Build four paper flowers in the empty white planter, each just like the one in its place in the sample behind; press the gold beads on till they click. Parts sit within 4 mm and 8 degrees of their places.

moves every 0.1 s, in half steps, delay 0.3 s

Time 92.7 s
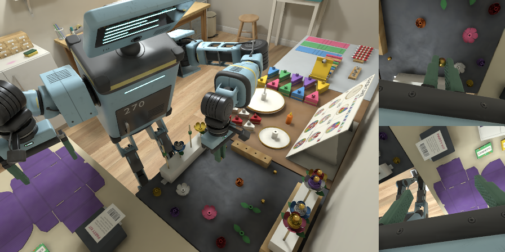C544 R403619336500600500422500437110e331582355 L517654370505600495430500429012e551599440

hold
B500500505
B501500519
B502500536
L503500500 B503500550
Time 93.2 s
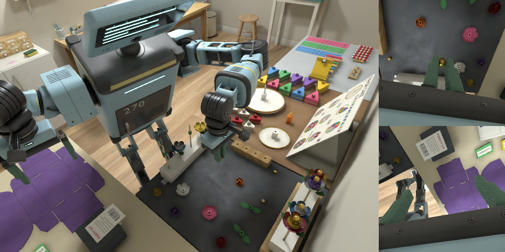C544 R404619336500600500423500437110e331582355 L517654371505600495430500429012e551599440

B503500554
B503499550
B502499538
B501500520
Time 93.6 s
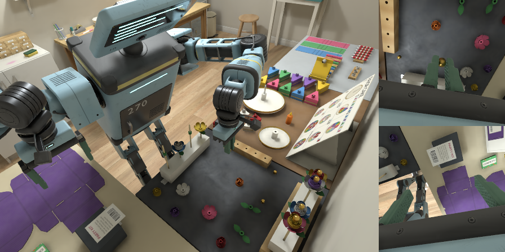C544 R416619334500600500429500430110e342582345 L526654379505600496437500422012e553599452

hold
hold
hold
hold
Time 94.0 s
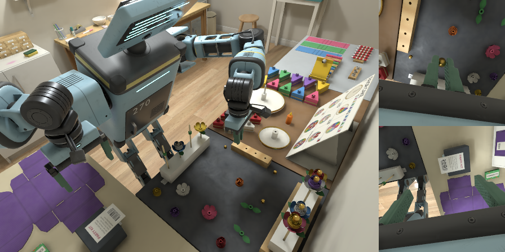C544 R431619332500600500438500422110e356582335 L535654391506600496447500415012e553599466

hold
L487502503
L469506507500502500500
L445512511500504500500
